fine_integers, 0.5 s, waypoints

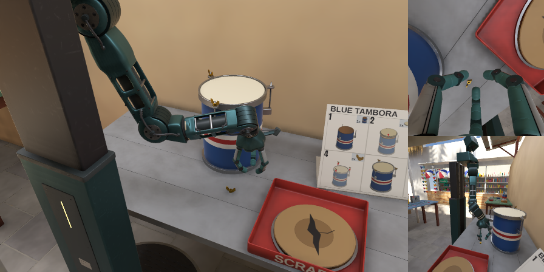R 299 -350 117, 3 -7 -100, -98 -21 -1, 34, tips 0 -25 153, 22 13 153, -22 13 152. Base. Camera -540 -638 831, 73 41 -55, 46 -88 -4
29869,-34950,11705,24164,-19456,977,3390,0,-2528,15300,2185,1262,15252,-2185,1262,15243,0,0,0

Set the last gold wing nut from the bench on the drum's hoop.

26655,-29326,4948,23559,-20796,17,3424,0,-2527,15304,2239,1235,15263,-2239,1235,15254,-1,0,2
